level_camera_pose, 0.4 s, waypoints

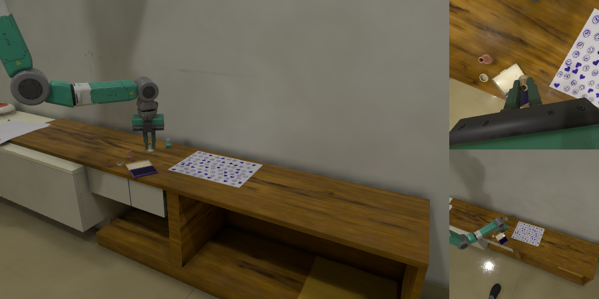R -279 472 1198, -4 99 12, 99 2 14, 15. Base. Camera 552, 0 38 93, 100 0 0
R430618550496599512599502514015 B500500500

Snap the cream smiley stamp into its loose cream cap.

R403622548486595527590501543000
